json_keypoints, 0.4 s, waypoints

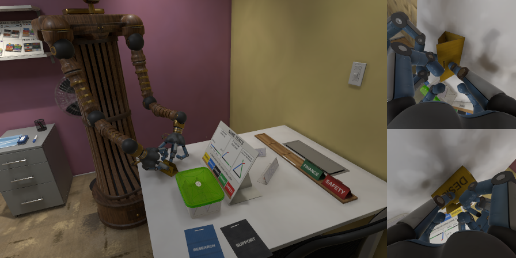R 667 -11 47, 2 65 -76, -6 76 65, 15, tips 0 0 179, 34 0 132, 0 34 132, -34 0 132. L 660 49 52, 24 -55 -80, -77 39 -50, 17, tips 0 2 180, 34 0 132, 0 -34 132, -34 0 132. Base. Camera 1653 -617 814, -68 60 -42, 67 74 -5
{"right": {"points": [664.8, -89.1, 138.2, 668.4, -24.1, 35.9, 666.3, 2.2, 58.4], "thumb": [0.0, -0.1, 178.7], "index": [34.4, 0.1, 131.7], "middle": [0.2, 34.2, 131.9], "ring": [-34.0, 0.0, 131.7]}, "left": {"points": [630.5, 115.0, 147.7, 645.5, 55.9, 42.7, 673.8, 41.6, 61.1], "thumb": [0.0, 2.0, 180.1], "index": [34.2, 0.1, 132.1], "middle": [0.1, -34.2, 132.2], "ring": [-34.2, -0.2, 132.1]}, "base": [0.0, 0.0, 0.000]}

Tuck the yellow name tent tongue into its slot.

{"right": {"points": [664.1, -86.5, 137.1, 667.8, -21.8, 34.6, 665.7, 5.0, 57.5], "thumb": [0.0, -0.3, 179.1], "index": [34.7, 0.0, 131.5], "middle": [0.2, 34.3, 131.9], "ring": [-34.1, 0.0, 131.7]}, "left": {"points": [630.6, 114.8, 147.5, 646.0, 55.5, 42.8, 673.3, 41.7, 60.6], "thumb": [0.0, 1.3, 178.5], "index": [34.2, 0.1, 132.0], "middle": [0.1, -34.4, 131.5], "ring": [-34.2, 0.5, 132.9]}, "base": [0.0, 0.1, 0.000]}
